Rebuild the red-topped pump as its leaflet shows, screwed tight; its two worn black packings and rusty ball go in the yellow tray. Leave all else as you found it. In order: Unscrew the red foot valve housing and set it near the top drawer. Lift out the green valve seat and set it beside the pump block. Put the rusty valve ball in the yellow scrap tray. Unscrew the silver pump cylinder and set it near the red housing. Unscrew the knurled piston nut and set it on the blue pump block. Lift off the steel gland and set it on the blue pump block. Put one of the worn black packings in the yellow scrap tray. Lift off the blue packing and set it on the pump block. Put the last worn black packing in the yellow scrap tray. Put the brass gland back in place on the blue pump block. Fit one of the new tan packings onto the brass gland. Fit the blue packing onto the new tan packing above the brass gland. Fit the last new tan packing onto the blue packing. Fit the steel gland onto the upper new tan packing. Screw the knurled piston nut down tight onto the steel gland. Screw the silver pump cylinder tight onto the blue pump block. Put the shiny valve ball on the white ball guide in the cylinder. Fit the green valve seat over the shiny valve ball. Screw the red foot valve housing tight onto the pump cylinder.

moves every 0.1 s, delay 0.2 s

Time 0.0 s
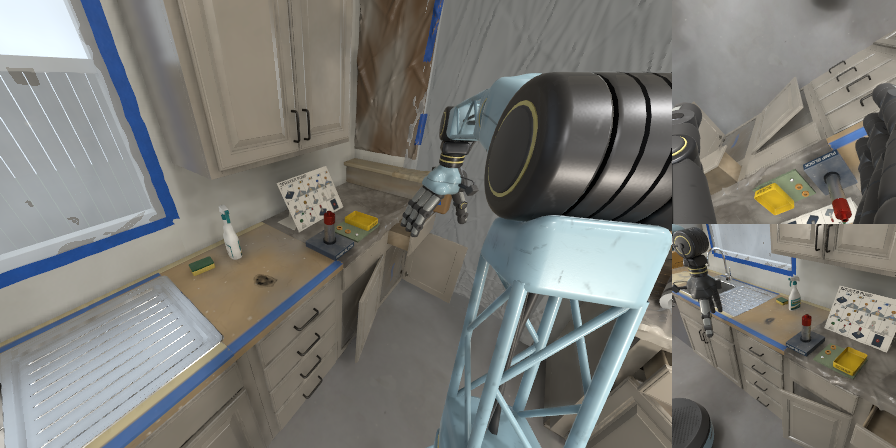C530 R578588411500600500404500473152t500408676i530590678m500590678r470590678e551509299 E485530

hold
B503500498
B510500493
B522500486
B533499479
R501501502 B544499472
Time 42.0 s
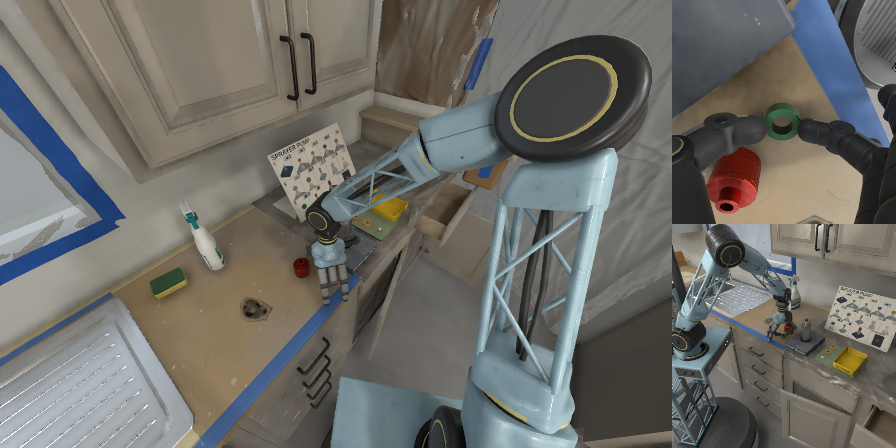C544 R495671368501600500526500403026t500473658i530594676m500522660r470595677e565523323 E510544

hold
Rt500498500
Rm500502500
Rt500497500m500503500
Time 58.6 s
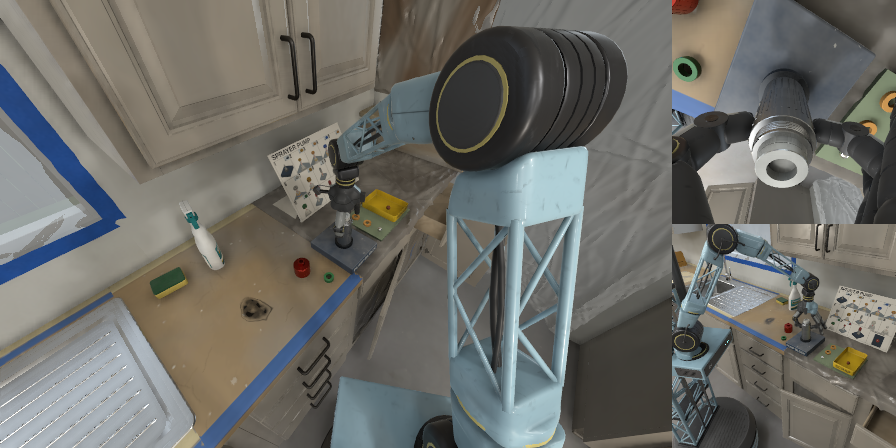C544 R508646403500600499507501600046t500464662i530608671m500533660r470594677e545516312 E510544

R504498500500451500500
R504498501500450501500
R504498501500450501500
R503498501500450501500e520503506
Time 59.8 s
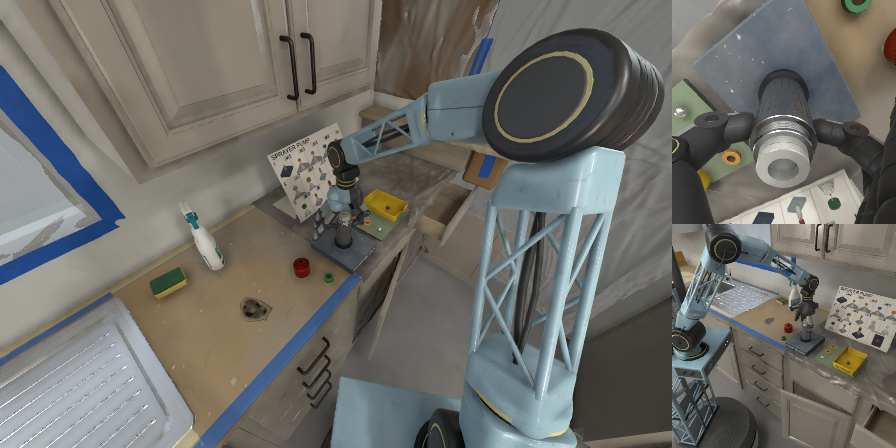C543 R509646403500600500409500458046t500464662i530608671m500533661r470594677e564520319 E510544

R500497502500450501500
R500497502500450501500
R500497502500450501500
R500497501500449500500
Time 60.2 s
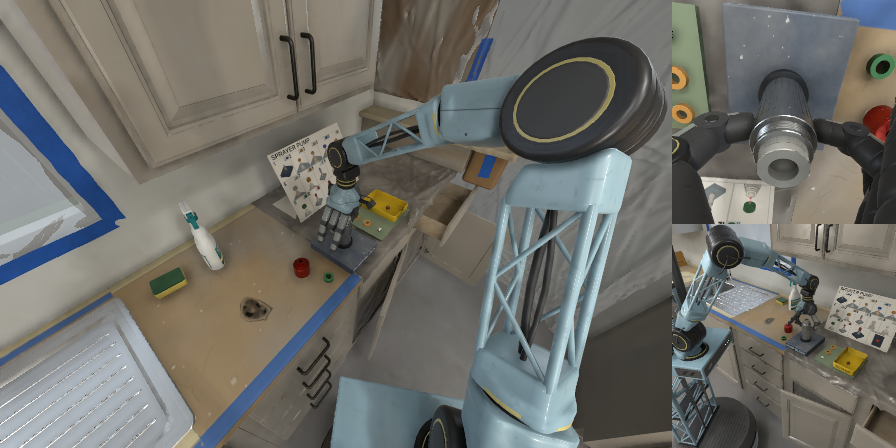C543 R509646403500600500457500410046t500464662i530608671m500533661r470594677e571523322 E510544

R500497501500449501500t500516494m500477491
R500497500500450501500t500503499m500495499
R499497500500459500500t500500501m500499500
R499498500500477500500t500499501m500500499
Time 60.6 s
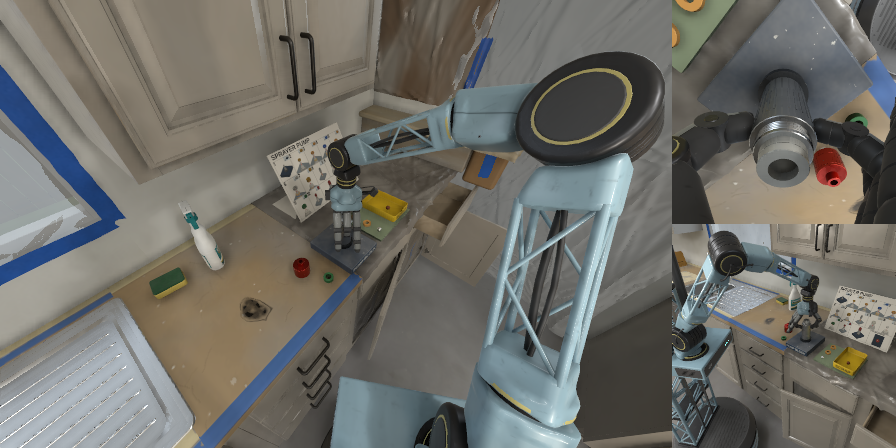C544 R509646403500600500526500403046t500464662i530608671m500533661r470594677e580528326 E510544

R499499499500492500500t500500502m500500499
R500499499t500499502m500500499
Rt500496506m500503502
Rt500494506i500508495m500507509r500514493
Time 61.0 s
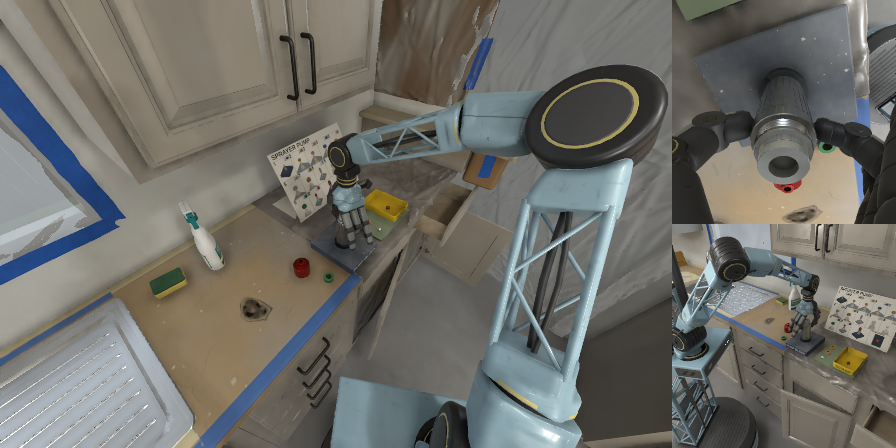C544 R509646403500600500553500415051t500461665i530608671m500535662r470594677e582529328 E510544

Rt500496504i500511492r500519489
R500500500500507500500t500499500i500508494m500502505r500522486
R500500500500524500500t500502497i500506495m500499500r500516489
R500500500500540500500t500503495i500506495r500512491
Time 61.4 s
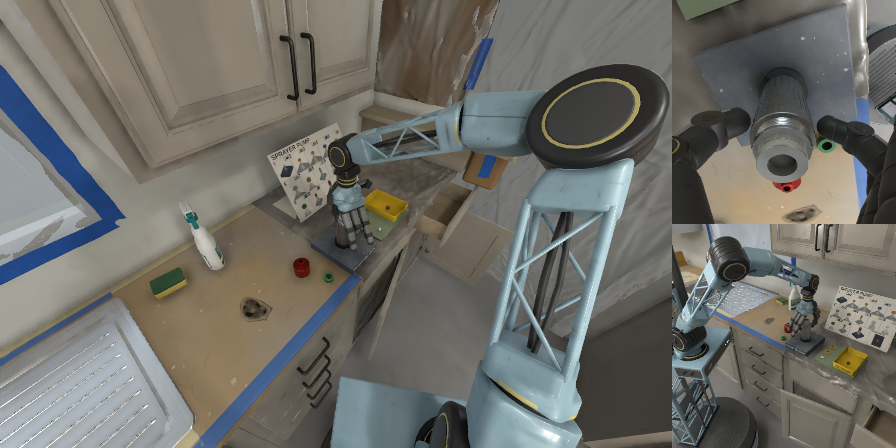C543 R509646403500600500552499415063t500456671i530615665m500542670r470608669e582529328 E510544

R500500500500548500500t500501497i500508493
R500500500500551500500r500503497
R500500500500551499500
R500500500500550499500r500502498
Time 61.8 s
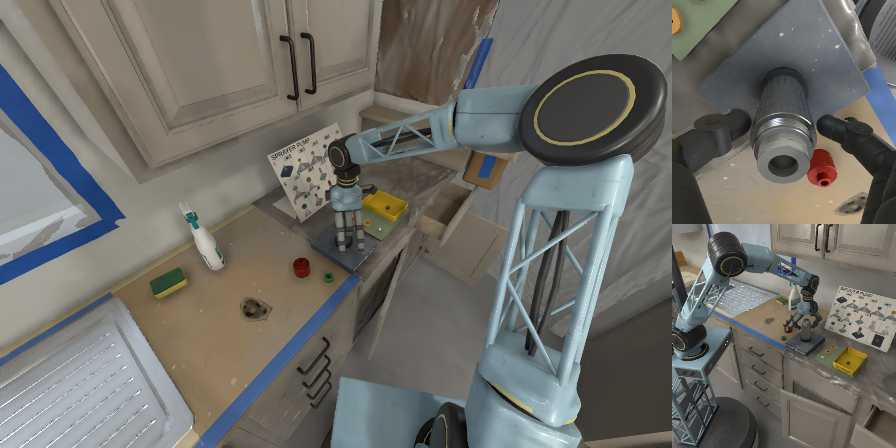C543 R509646403500600500501500400060t500458667i530622659m500541669r470623659e575524324 E510544

R500499500500550500500r500504496
R501500500500550500500
R501499500500550500500
R499500500500549500500
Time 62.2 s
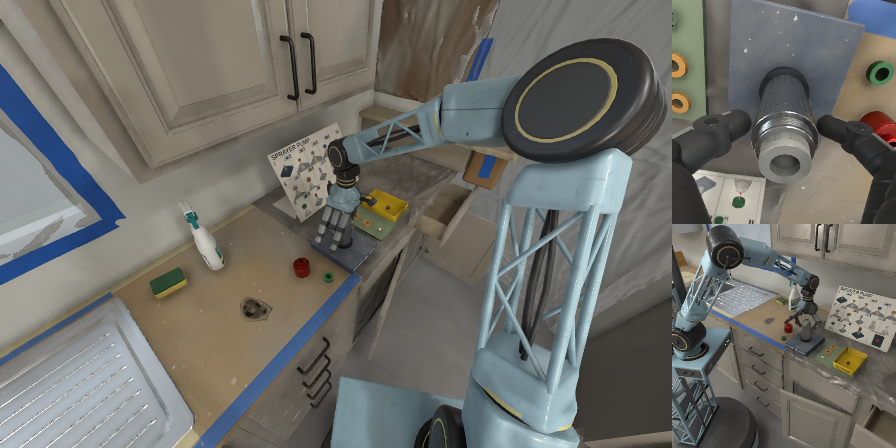C544 R509646403500600500435500424060t500457667i530625657m500541669r470622660e566521320 E510544

R499500500500549500500
R500500499499549499500
R500500500499550499500
R500500500500550500500
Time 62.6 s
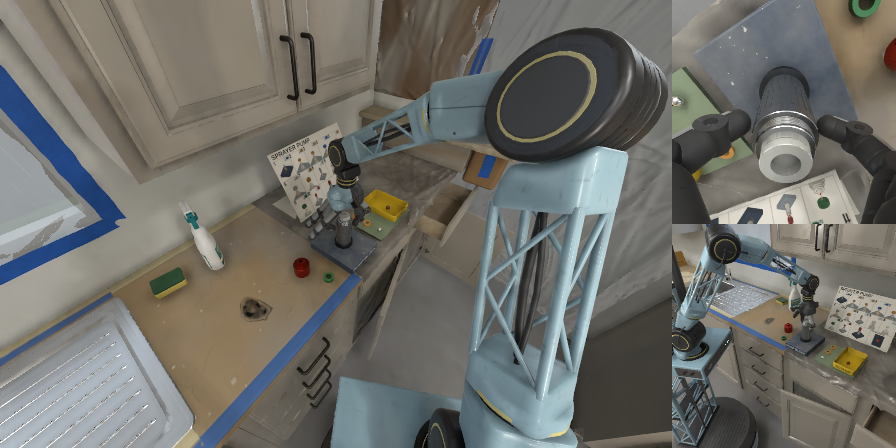C543 R509646403500600500402500482060t500457667i530625657m500541669r470622660e559519317 E510544

R500499500500550500500
R501499500500549500500
R500500500500549499500
R500501500500549499500
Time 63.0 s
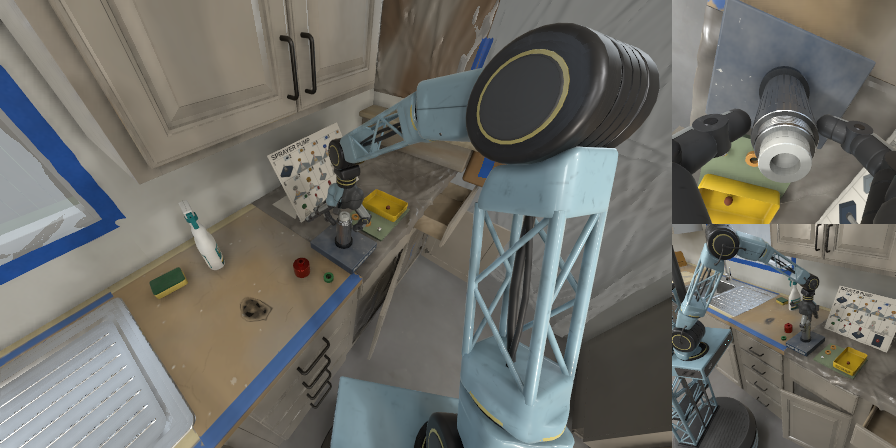C543 R509645403500600500413500550060t500457667i530625657m500541669r470622660e553517315 E510544

R500500500500549500500
R501500500500549500500
R501500500500548500500
R500499499500547499500e490498497
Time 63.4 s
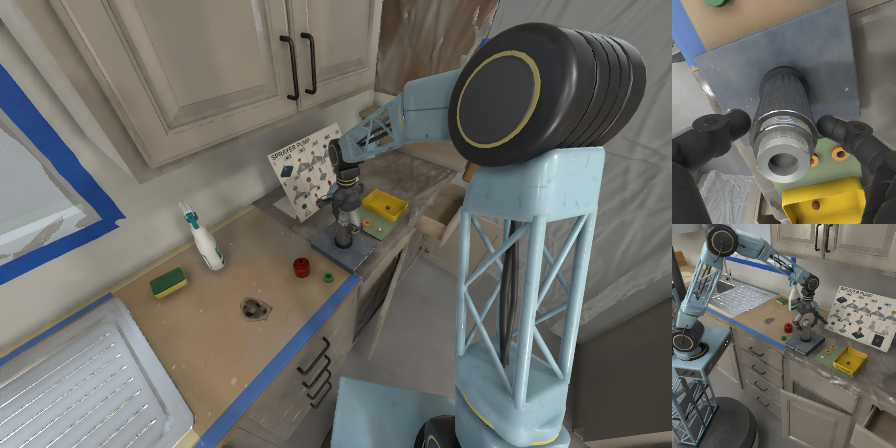C543 R509646403500600500465500594060t500457667i530625657m500541669r470622660e547516313 E510544

R500500500500547499500
R500500500500548500500
R500500500500548500500
R500500500500548500500
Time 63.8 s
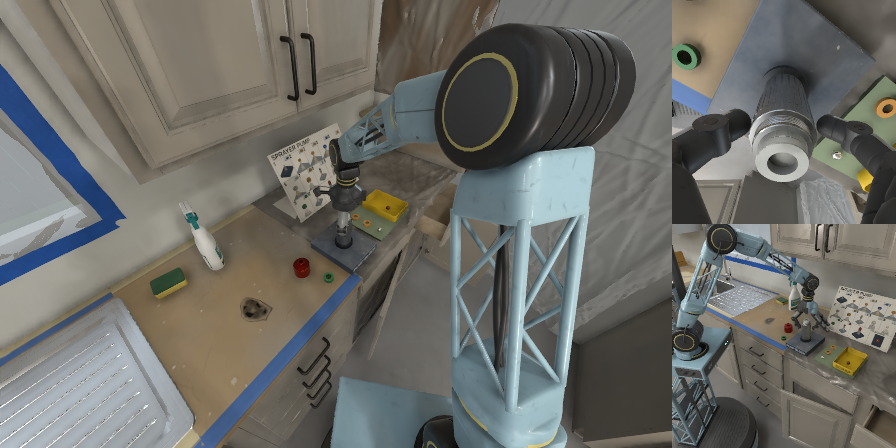C543 R509646403500600500530500595060t500457667i530625657m500541669r470622660e543516311 E510544

R501500500500547499500
R500500499500547499500
R500500499500547500500
R500500500500548500500
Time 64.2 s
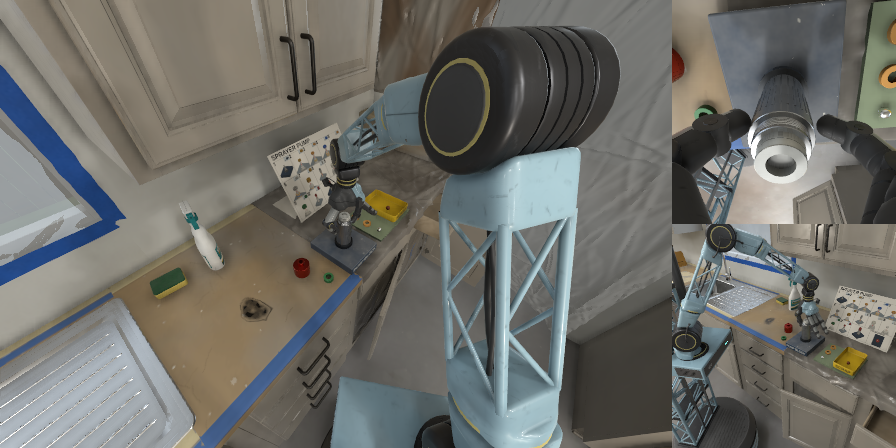C544 R509646403500600500583500556060t500457667i530625657m500541669r470622660e538516309 E510544

R501500500500548500500
R500500500500548499500
R500500499500547499500
R500500500500547499500
